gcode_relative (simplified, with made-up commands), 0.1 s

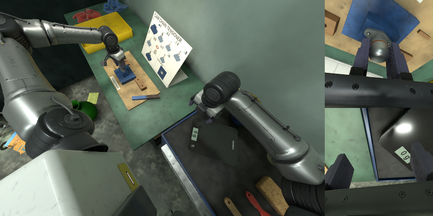R 442 79 201, 0 0 -100, 0 -100 0, 94. L 323 625 120, 0 0 -100, -27 96 0, 29. Base. Camera 197 46 637, 25 31 -92, 78 -63 0

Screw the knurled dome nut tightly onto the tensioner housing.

T2 G91 G1 X0.0 Y0.0 Z0.0 A0.0 B0.0 C0.0 S44.1
